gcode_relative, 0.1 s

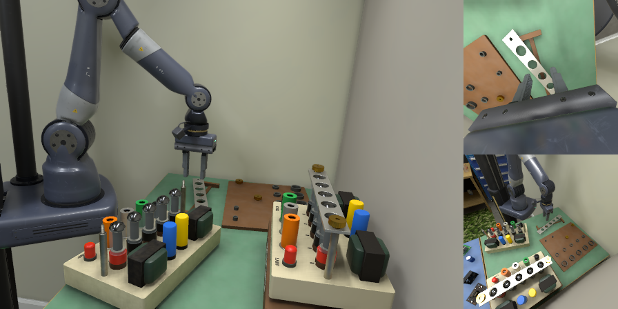R 383 -99 902, 0 0 -100, -78 62 0, 40. Base. Camera 33 -991 1255, 44 85 -29, 89 -44 7

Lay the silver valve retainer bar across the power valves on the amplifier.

G91 G1 X9.6 Y8.5 Z-9.5 A-0.2 B-0.1 C5.6 S39.8
